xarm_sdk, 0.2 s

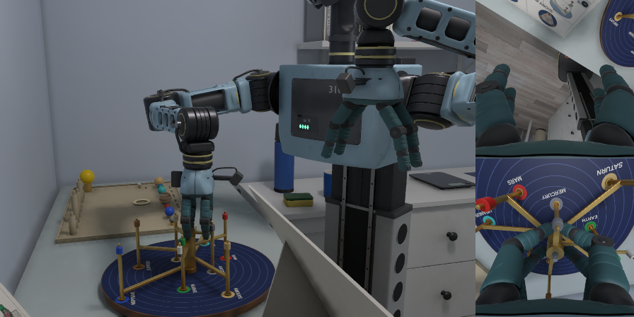R 440 -77 109, 1 -1 -100, 73 68 0, 4, tips 19 -8 131, 19 13 131, -19 20 131, -19 -19 131. L 371 263 307, 0 0 -100, 0 -100 0, 112, tips 19 66 131, 19 -66 131, -19 -66 131, -19 66 131. Base. Camera 1007 615 448, -69 -70 -21, -71 70 0
right.set_servo_cartesian([440.4, -76.9, 108.9, 180.0, 1.1, 132.8])
right.set_gripper_position(34)
right.move_thumb(19.0, -7.7, 130.5)
right.move_index(18.6, 13.0, 130.8)
right.move_middle(-18.6, 19.7, 130.7)
right.move_ring(-18.6, -18.9, 131.1)
left.set_servo_cartesian([371.3, 263.2, 306.6, -180.0, 0.1, 0.0])
left.set_gripper_position(850)
left.move_thumb(18.6, 66.1, 131.0)
left.move_index(18.6, -66.1, 131.1)
left.move_middle(-18.6, -66.1, 131.1)
left.move_ring(-18.6, 66.1, 131.0)
base.move(0.0, 0.0, 0.0)

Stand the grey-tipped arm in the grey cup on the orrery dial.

right.set_servo_cartesian([440.3, -77.1, 108.7, 180.0, 1.1, 132.8])
right.set_gripper_position(123)
right.move_thumb(19.0, -18.6, 130.4)
right.move_index(18.6, 21.4, 130.8)
right.move_middle(-18.6, 28.2, 130.6)
right.move_ring(-18.6, -26.8, 131.0)
left.set_servo_cartesian([371.3, 263.2, 306.6, -179.9, 0.1, 0.0])
base.move(-0.1, 0.1, 0.0)
